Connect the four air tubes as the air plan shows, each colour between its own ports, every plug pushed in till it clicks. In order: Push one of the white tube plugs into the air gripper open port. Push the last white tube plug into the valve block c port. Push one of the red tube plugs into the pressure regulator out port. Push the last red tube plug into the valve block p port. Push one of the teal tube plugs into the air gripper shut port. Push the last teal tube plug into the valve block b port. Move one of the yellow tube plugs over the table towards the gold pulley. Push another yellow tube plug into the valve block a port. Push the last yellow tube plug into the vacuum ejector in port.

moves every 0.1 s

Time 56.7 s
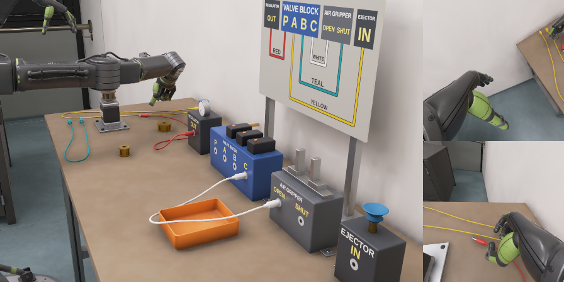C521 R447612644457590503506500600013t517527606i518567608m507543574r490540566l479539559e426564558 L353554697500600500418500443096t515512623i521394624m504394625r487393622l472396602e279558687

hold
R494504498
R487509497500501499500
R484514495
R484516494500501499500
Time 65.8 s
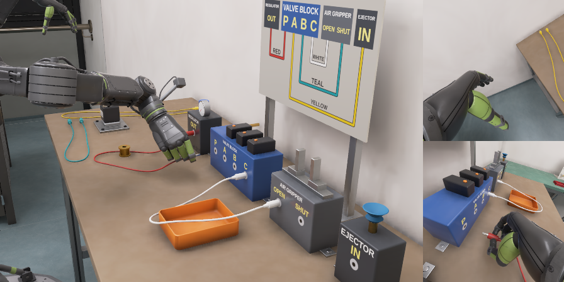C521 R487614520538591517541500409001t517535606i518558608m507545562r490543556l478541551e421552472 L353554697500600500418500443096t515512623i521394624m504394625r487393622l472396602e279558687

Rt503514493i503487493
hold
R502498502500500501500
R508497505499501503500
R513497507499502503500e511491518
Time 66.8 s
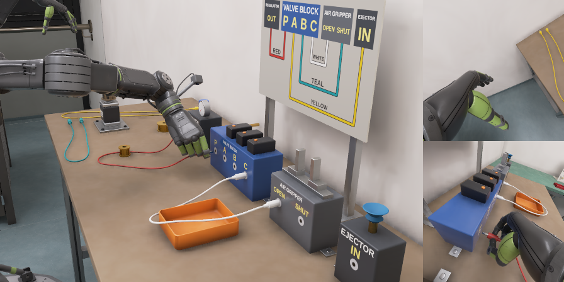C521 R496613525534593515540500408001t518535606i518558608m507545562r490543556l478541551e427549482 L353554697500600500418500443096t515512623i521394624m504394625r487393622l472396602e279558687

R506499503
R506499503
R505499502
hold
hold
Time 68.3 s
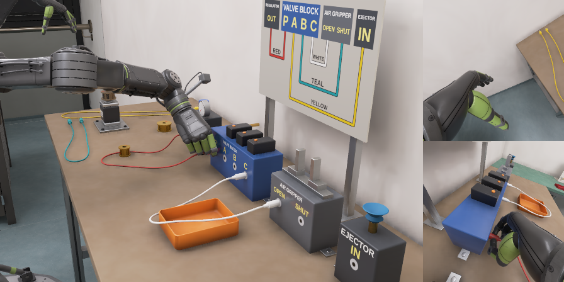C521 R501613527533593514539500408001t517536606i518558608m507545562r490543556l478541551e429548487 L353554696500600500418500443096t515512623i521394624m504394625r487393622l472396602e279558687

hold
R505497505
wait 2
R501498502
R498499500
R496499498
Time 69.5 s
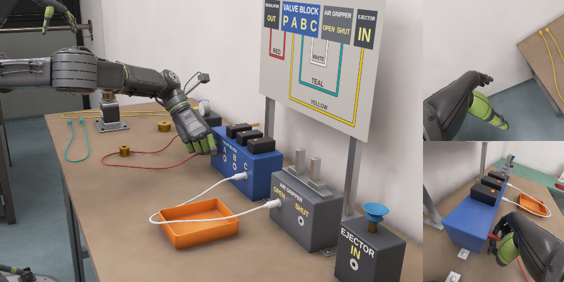C521 R500613527534593515539500408003t517534606i518560609m507545562r490543556l478541551e429548486 L353554697500600500418500443096t515512623i521394624m504394625r487393622l472396602e279558687

R494492498t499490501i499508499m500499505r500498503l500499502
R490483495t500495500m500498507r500499503l500498505
R489472494t500493501i499507499m500499508r500498507l500499504
R490463495500498500500t500496500i499505500m499500506r500500504
R493453497500496501500t498488503i498513504m499500505r500499502l501499503
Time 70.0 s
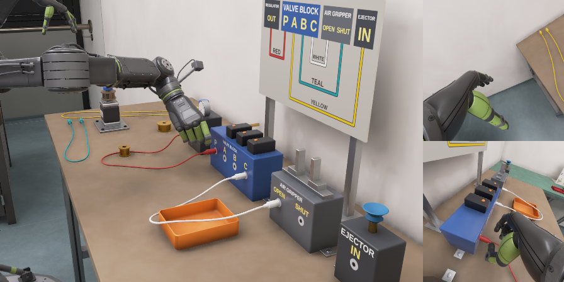C521 R496602525534593515541500409018t517524607i517570608m507544571r490541562l478540555e425546480 L353554697500600500418500443096t515512623i521394624m504394625r487393622l472396602e279558687

R495445502501496502500t499495499i499505500r500500502
R488447514501495502500t499490506i499512509l501499503e497481502
R478456527501494502500t500490511i500509512r500500502
R468473538500494502500t500489513r500500502
R463488544500494502500i500505506l500500501
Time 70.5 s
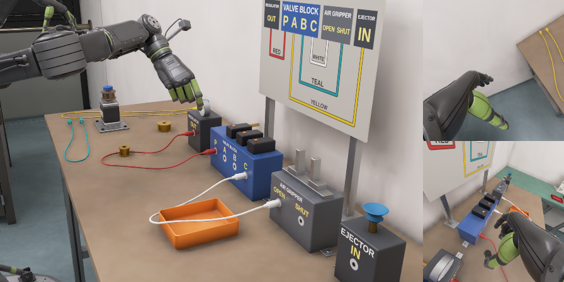C521 R487578536529594520550503413041t516509619i515586621m506544574r490541564l479539559e424538482 L353554697500600500418500443096t515512623i521394624m504394625r487393622l472396602e279558687

R461496547501495502500
R461499548501495502500r500499501e508486528
R460500548501495502500t499498501e508485532
R460499547501495502500e505481535
R459500547501494502500e502478537
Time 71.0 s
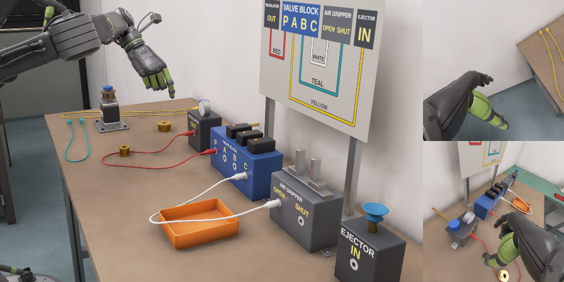C521 R465577562524594523558505419046t515505623i515589623m506544574r490540566l479539559e428530497 L353554697500600500418500443096t515512623i521394624m504394625r487393622l472396602e279558687

R458499545501493501500e500479537
R456498542501491501500e496477535
R454499539502488501500e494480533
R451500536502485500500e495486529
R449500532502483500500t499500500e495490528
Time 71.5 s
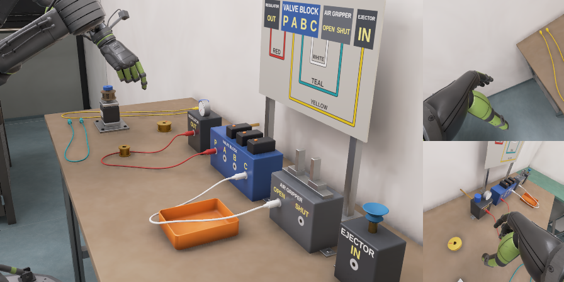C521 R441577586519594529572507431047t515505623i515589623m506544574r490540566l479539559e426519516 L353554697500600500418500443096t515512623i521394624m504394625r487393622l472396602e279558687

R448499529502481500500
R447499528502479499500
R446499527502479498500
R446500526502479499500
R445500527502478499500e487491532
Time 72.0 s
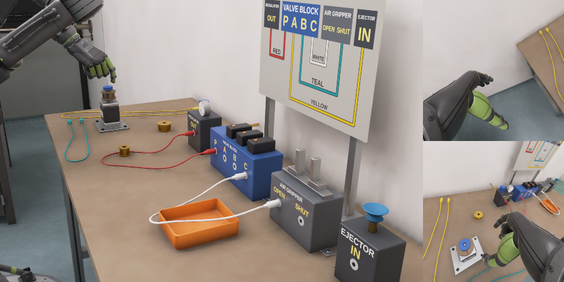C521 R411577602509593537593506463047t514505623i515589623m506544574r490540566l479539559e422514532 L353554697500600500418500443096t515512623i521394624m504394625r487393622l472396602e279558687

R446500527502478499500e484491533
R449505525502478498500e488500535
R452513523502477498500e492509535
R463524518502479499500
R475532511501483499500
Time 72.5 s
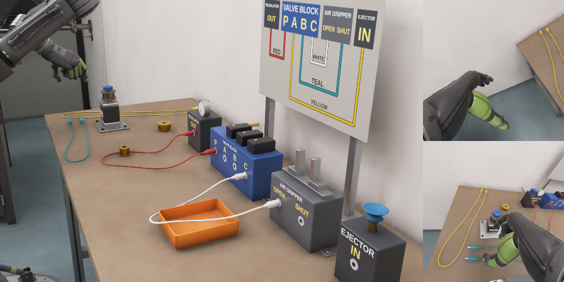C521 R384583616496591540600503504047t514505623i515589623m506544574r490540566l479539559e416515551 L353554697500600500418500443096t515512623i521394624m504394625r487393622l472396602e280558687

R485538506501485499500
R491541503502487500500
R495542501502489500500
R496541500501489499500
R497532500501491499500
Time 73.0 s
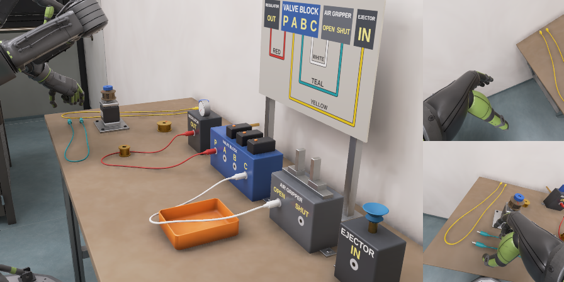C521 R379606619487591540596501528047t514505623i515589623m506544574r490540566l479539559e418528560 L353554697500600500418500443096t515512623i521394624m504394625r487393622l472396602e280558687

R498521500501495500500
R499510499500498500500
hold
hold
hold
hold
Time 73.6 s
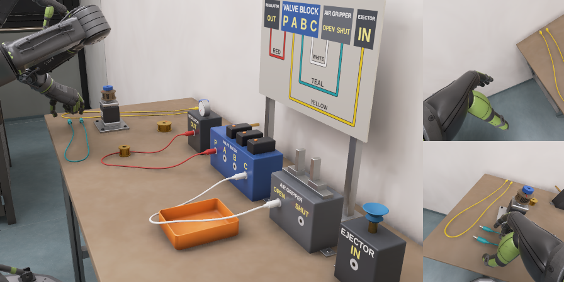C521 R378612619486591539595501533047t514505623i515589623m506544574r490540566l479539559e419532561 L353554697500600500418500443096t515512623i521394624m504394625r487393622l472396602e279558687

R494503502
R487508506501500499500
R483513508e489519523
R484515507501501499500e494528520
R490515504e501532511
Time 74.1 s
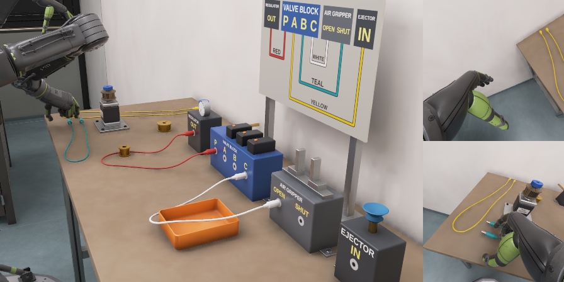C521 R372617623487591540595500532047t514505623i515589623m506544574r490540566l479539559e415540570 L353554697500600500418500443096t515512623i521394624m504394625r487393622l472396602e279558687

R497513501e505528503
R505507500e506516497
R511501501500500500500
R513501503
R512500503
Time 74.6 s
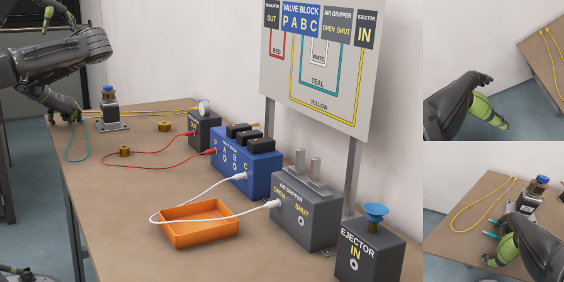C521 R374621624486590540595500532048t515504623i515589623m506544574r490540566l479539559e419547568 L353554697500600500418500443096t515512623i521394624m504394625r487393622l472396602e279558687

R508500501t498502500
R503500500
Rt498502499
Rt499503497i500496494
Rt501509491i501488484
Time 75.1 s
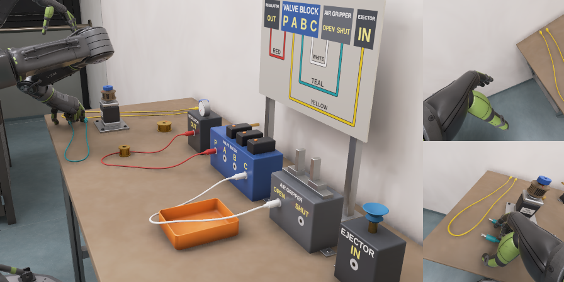C521 R376621625486591540595500532045t515505622i515587622m506544574r490540566l479539559e420547566 L353554697500600500418500443096t515512623i521394624m504394625r487393622l472396602e279558687

Rt501511485i501489485
Rt501511487i501492491
Rt499501498i499501501
Rt500501497i500498499
R499499499t501507498i501494499
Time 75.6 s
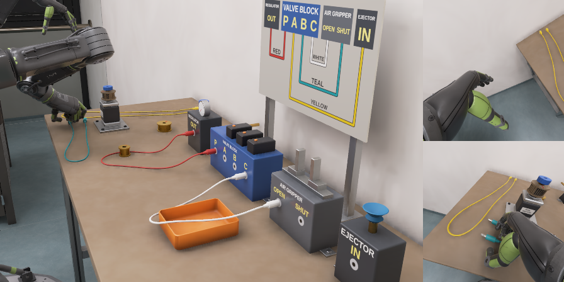C521 R376621625487591540595500532030t516516610i516577610m506544574r490540566l479539559e419547567 L353554697500600500418500443096t515512623i521394624m504394625r487393622l472396602e279558687

R499503501i501491498
R498507502t501507499i501495500
R498508501t500501500i500496500
R499507500
R500506499t500499500i500498500
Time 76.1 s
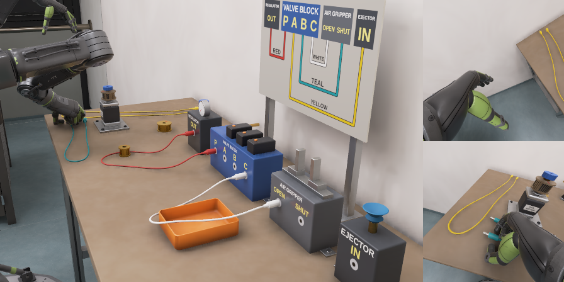C521 R376625626487591540595500532017t517523607i517568608m506544574r490540566l479539559e419550568 L353554697500600500418500443096t515512623i521394624m504394625r487393622l472396602e279558687

R500504498t500503500
R500503498
Rt499502500i500497499
Rt499504499i501494498m501500497r500500497l500501498
Rt499505499i501493498l501500497
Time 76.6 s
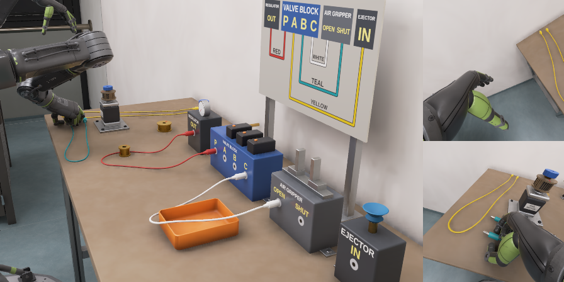C521 R375625626487590540595500532014t518525606i518565607m506543573r490540565l479539559e419550568 L353554697500600500418500443096t515512623i521394624m504394625r487393622l472396602e279558687

Rt500506499i501494498m500500497r500500497l501501497
Ri501496499m500500497r500500497l501501497
Rt500504500i501497500m500500497r500500497l501500498
Rt499503500i500497500m500500497r500500497l500500498
Rt499504500i500496500m500500497r500500497l500500498
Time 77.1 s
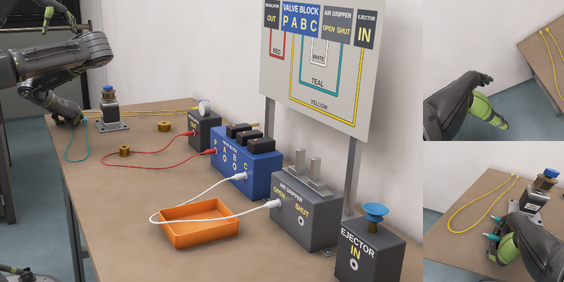C521 R376626626487591540595500532004t519532604i519558606m507543568r490540560l479540555e419550568 L353554697500600500418500443096t515512623i521394624m504394625r487393622l472396602e279558687

Rt499504500m500500497l500500498
R500499499t500504500i501495499m500500497r500501497l500501498
R500495499t500504499l500501498
R500489499t500504499i501494498m500501498
R500481498r499501499l500501499
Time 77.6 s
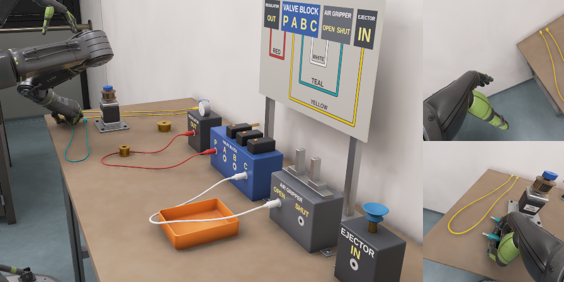C521 R376623626487591540595500532002t518534606i519558607m506544564r490541557l479541552e419549568 L353554697500600500418500443096t515512623i521394624m504394625r487393622l472396602e279558687

R500473498t499502499i500496499r499502499
R500467499t500501499i501497499m500500501r499501501l500500501
R500463499m500500502
R500457499m500500503r500500502l501499502
R499452499
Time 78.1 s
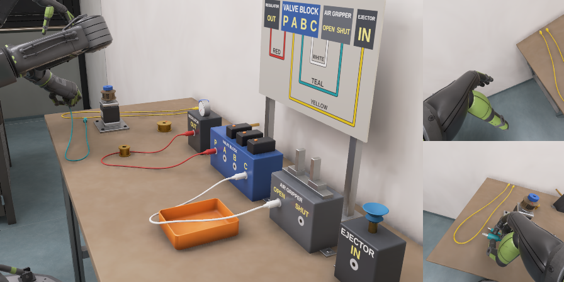C521 R376605626487591540595499532002t518534606i519558608m506544565r490542558l478541553e419537563 L353554697500600500418500443096t515512623i521394624m504394625r487393622l472396602e279558687

R499450499
R500452499
R500455499t500502499i500496498
R499464499t500501499i500497498
R500474499
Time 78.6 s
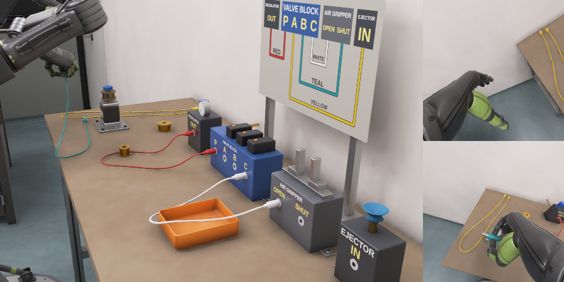C521 R376583626487591540595499532002t518534606i519558608m506544566r490542559l479541553e419524556 L353554697500600500418500443096t515512623i521394624m504394625r487393622l472396602e279558687

R500485499
R500493499r500500501
hold
hold
hold
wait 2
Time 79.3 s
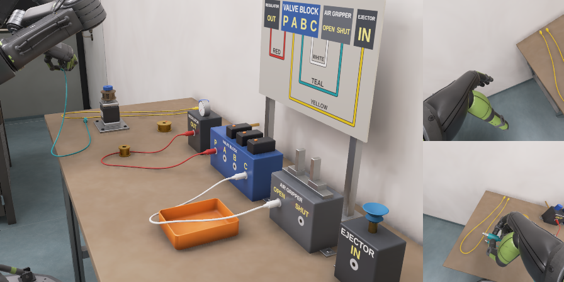C521 R376577626487591540595499532003t518534606i519558607m506544566r490542559l479540553e418522554 L353554697500600500418500443096t515512623i521394624m504394625r487393622l472396602e279558687

B500499499
B500492494
B501480485
R502499495 B501468476
B501457468
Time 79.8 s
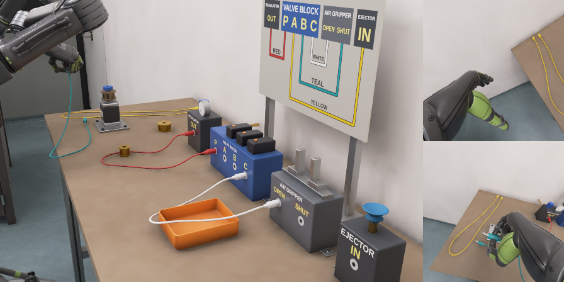C521 R385577615489591541596499527003t518534606i519558607m506544566r490542559l479540553e423522543 L366554687500600499415500447096t515512623i521394624m504394625r487393622l472396602e290558683

B501448461
B500441456
B500438453
R497498500500500500500 B500436451
B500437452
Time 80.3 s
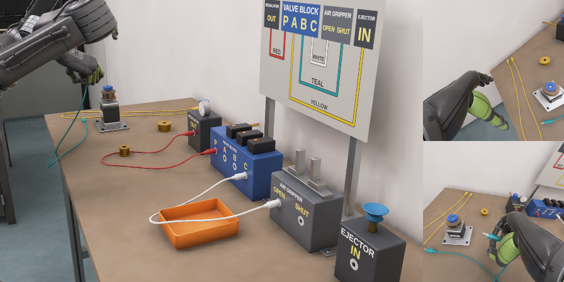C521 R412577574496591542600500510003t518534606i519558607m506544566r490542559l479540553e436522499 L405554648500600500407500463096t515512623i521394624m504394625r487393622l472396602e328558658

B500440454
B501445458
B501453464
B501463472
B500474480
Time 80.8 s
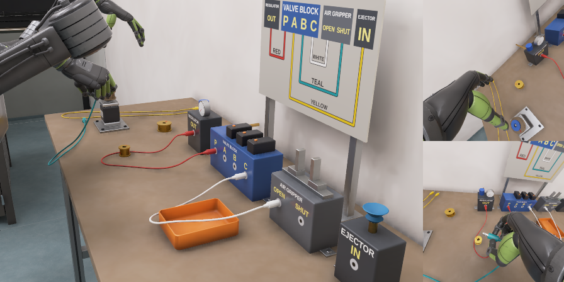C521 R427577538502590543600500496003t518534606i519558607m506544566r490542559l479540553e441522460 L431553613500600500403500476096t515512623i521394624m504394625r487393622l472396602e357558633

B500487490
hold
hold
R499500502
hold
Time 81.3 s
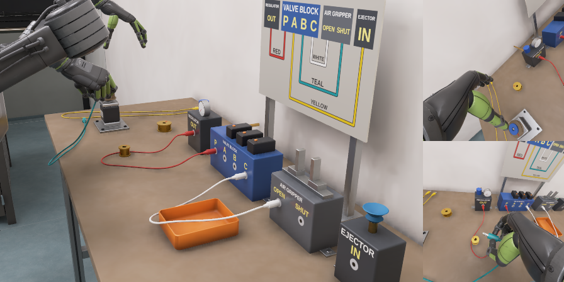C521 R427577538502591542600500495003t518534606i519558607m506544566r490542559l479540553e441522455 L432554612500600500403500477096t515512623i521394624m504394625r487393622l472396602e360558629

hold
hold
hold
hold
hold
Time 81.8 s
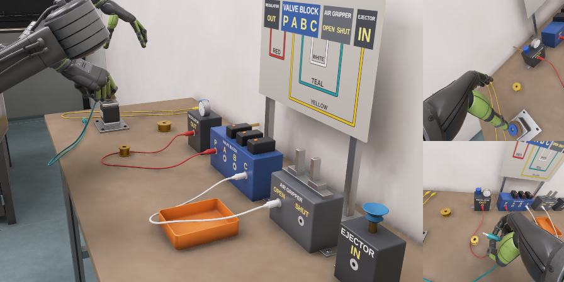C521 R428577537502591542600500495003t518534606i519558607m506544566r490542559l479540553e441522455 L433554611500600500403500477096t515512623i521394624m504394625r487393622l472396602e361558629

hold
hold
hold
hold
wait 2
R500499497
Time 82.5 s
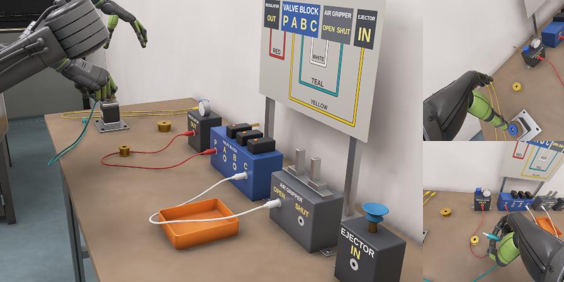C521 R428577537502591542600500495003t518534606i519558607m506544566r490542559l479540553e441522455 L433554611500600500403500477096t515512623i521394624m504394625r487393622l472396602e361558629

R503500490500502500500t500504498i501495498
R508500481500504501500t500505497i501494497m500500499r500500498l500501499
R515501469500507502500t500506497i501493497m500500498
R521502458500510502500m500500497r500501497l500501498
R524502450499512502500
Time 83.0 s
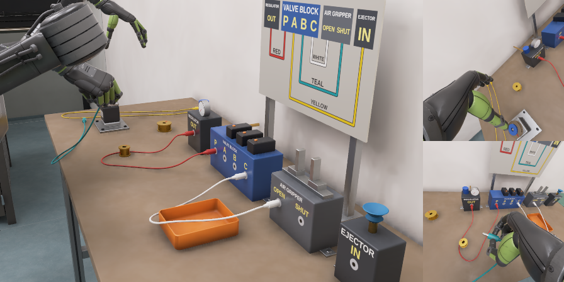C521 R434578524505591542599502485002t518534606i519557607m506545564r490542557l478541552e443524442 L433554611500600500403500477096t515512623i521394624m504394625r487393622l472396602e361558629

R526502446499513502500
R528503445499513502500
R528503445499513502500
R529503446499513502500e485512448
R530503447499513502500e482514451
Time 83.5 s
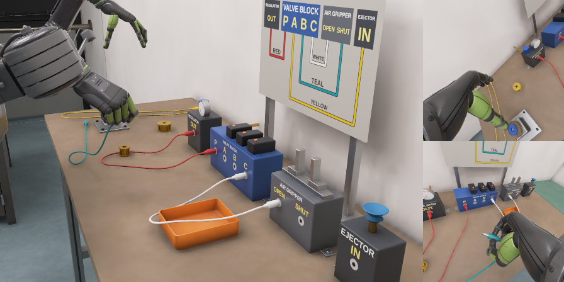C521 R450580495511591539592506461002t518534606i519557607m506544563r490543556l478542551e438530412 L433554611500600500403500477096t515512623i521394624m504394625r487393622l472396602e360558629

R532503447499514501500m500501499e480515455
R533504448499514500500e479516460
R534504449499514500500t501506497i502493496e479516464
R534504450499513499500e480516471
R535504450499513499500t501508497i501491496e481515475
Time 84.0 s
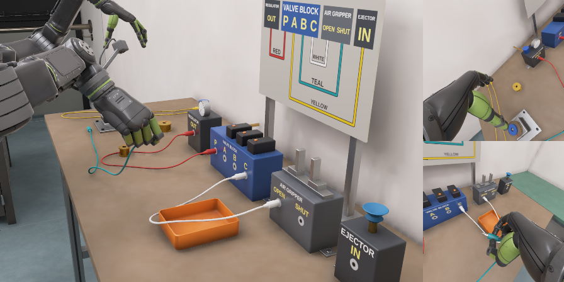C521 R469583467519592534579506439002t518534606i520557607m506545562r490543556l478542551e427539391 L433554611500600500403500477096t515512623i521394624m504394625r487393622l472396602e360558629

R535505451499514499500t501509496i501490495e484512481
R537504453499514499500t501511494i501489494e488510486
R540504456499514499500t501512493i502488493e494508493
R544505460499514498500t501514492i502487492e500505499
R547505465499513497500t501513493i502487492e507502506
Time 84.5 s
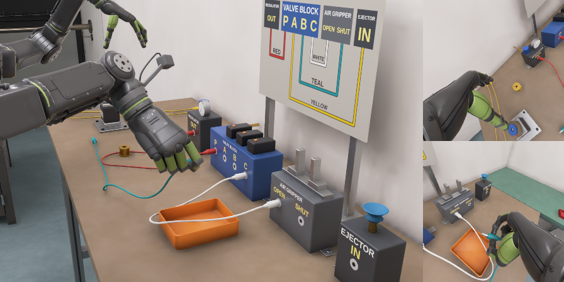C521 R491586442528592527561505421002t518534606i524556608m506545562r490543556l478542551e422544384 L433554611500600500403500477096t515512623i521394624m504394625r487393622l472396602e361558629

R548508472499513497500
R547514477498512497500
R539521484498510497500
R530528489499507497500
R521534492500505497500
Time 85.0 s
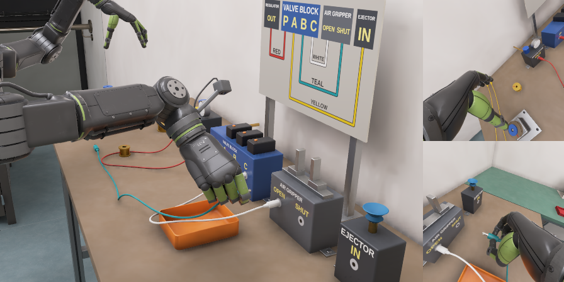C521 R515596429535592519545501410002t518534606i519557607m506545562r490543556l478542551e430547392 L433554611500600500403500477096t515512623i521394624m504394625r487393622l472396602e360558629

R516537494500504498500
R516534498500503499500
R517527501500502499500
R517515505
R515504507
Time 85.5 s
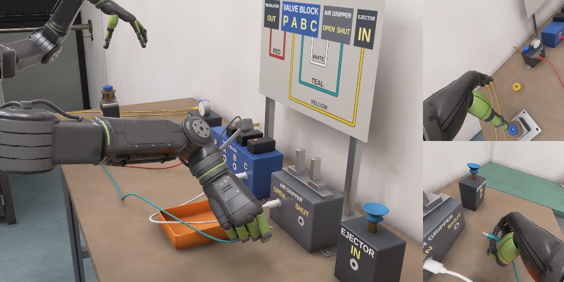C521 R525613428538591517540500408002t518534606i519557607m506545562r490543556l478542551e436554399 L433554611500600500403500477096t515512623i521394624m504394625r487393622l472396602e360558629

R508498505
Rt502509495i502491495r500501499l500500499
Rt502506497i501494497
hold
R500499500
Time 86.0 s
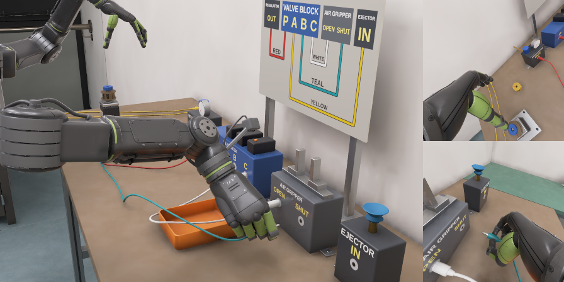C521 R527612429538591517540500408002t519534606i519557608m506545562r490544556l478542550e437554401 L433554611500600500403500477096t515512623i521394624m504394625r487393622l472396602e360558629

R505499503499500502500t500506497
R511500506497500505500
R515500509497500506500
R517500509498500505500
R516499508
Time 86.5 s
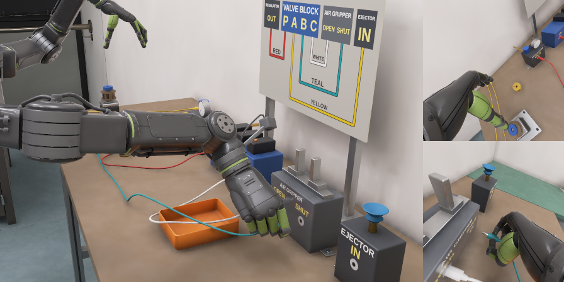C521 R532613432531594514540500408002t519534606i518557608m506545562r490544556l478542550e443554411 L433554611500600500403500477096t515512623i521394624m504394625r487393622l472396602e360558629

R513498506
R510498505
R508499504499500500500
R507499504
R506498503
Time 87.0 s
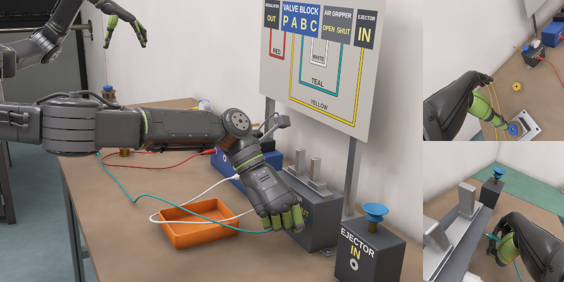C521 R539613436530595512540499408002t518534606i518557608m506545562r490544556l478542550e446556419 L433554611500600500403500477096t515512623i521394624m504394625r487393622l472396602e360558629

hold
R501499501t501507497i501492496
Rt502508496i502491495
Rt502510495i502490494
Rt502513493i503487492m500500501l500500501
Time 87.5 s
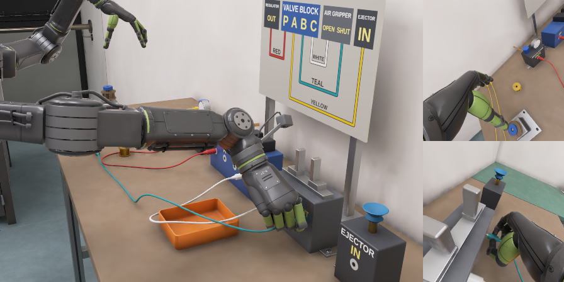C521 R540613436530595512540499408002t518534606i519557608m506545562r490544556l478542550e447556420 L433554611500600500403500477096t515512623i521394624m504394625r487393622l472396602e360558629

Rt503520488i505481487r500499501
R500498500t503521487i505480486
R503498502t503522486i505479485
R505498504r499500499
R506498506
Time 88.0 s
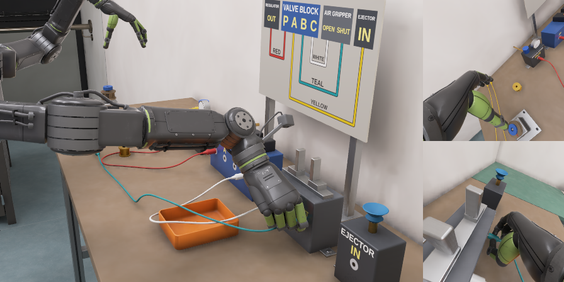C521 R541613436530595512540499408001t517535606i518557608m506545563r490543556l478542551e447556422 L432554611500600500403500477096t515512623i521394624m504394625r487393622l472396602e360558629

R507498507
R506497508
R504497509
hold
R503497508501499499500
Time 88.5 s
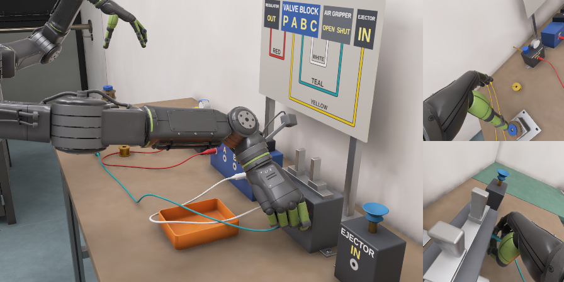C521 R542613437530595512539499408001t517535606i518557608m506545563r489543556l478542551e448557425 L433554611500600500403500477096t515512623i521394624m504394625r487393622l472396602e361558629

hold
hold
R500498503
R498499498
R497499497
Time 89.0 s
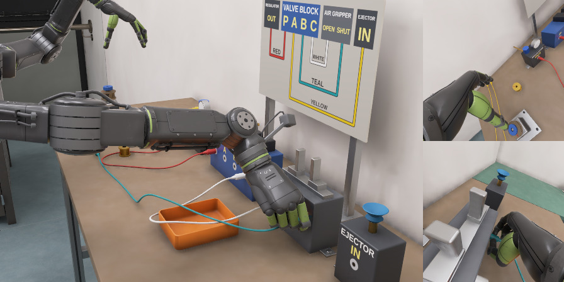C521 R542613437530594513540499408001t518535606i518557608m506545563r489543556l478542551e448557423 L433554611500600500403500477096t515512623i521394624m504394625r487393622l472396602e360558629

R497499497t503517491i504483489
R498499499t500506497i501494497
R499499500t499499500i500501500
Rt499497501i499503500
R498498500t499495501i499505500
